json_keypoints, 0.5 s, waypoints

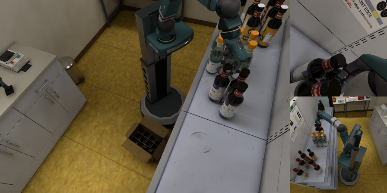R 627 -98 1495, -8 -25 -97, 98 18 -12, 21, tips 15 29 124, 23 68 125, 5 60 122. Base. Camera 900 -599 2104, -49 21 -85, 53 84 -10
{"arm": {"points": [636.7, -68.0, 1610.6, 607.6, -101.2, 1497.2, 647.1, -94.0, 1492.1], "thumb": [15.4, 28.6, 124.0], "index": [23.3, 68.5, 125.4], "middle": [4.7, 59.7, 122.4]}, "base": [0.0, 0.0, 0.000]}

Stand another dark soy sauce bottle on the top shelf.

{"arm": {"points": [636.2, -67.7, 1607.9, 600.5, -102.0, 1495.3, 653.5, -92.4, 1488.7], "thumb": [14.8, 19.2, 124.3], "index": [23.6, 77.4, 125.7], "middle": [4.6, 68.7, 123.8]}}
